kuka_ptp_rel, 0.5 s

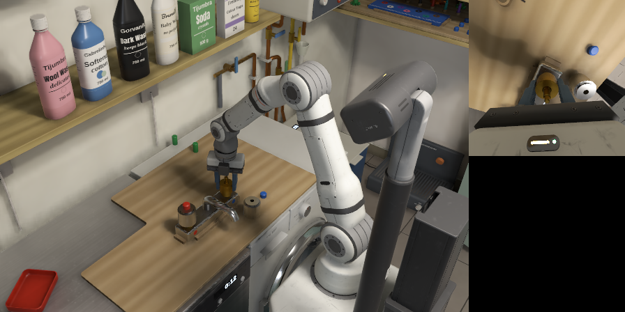R joints 5 21 117 0 42 54, 511 -43 86, 0 0 -100, -86 -51 0, 41. Torso joints 480. Base. Camera -306 886 1147, 51 -61 -61, -77 -64 0

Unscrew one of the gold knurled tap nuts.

PTP_REL {A1 0.02, A2 0.06, A3 -0.13, A4 0.16, A5 0.14, A6 -59.17}
GRIP(31.6)
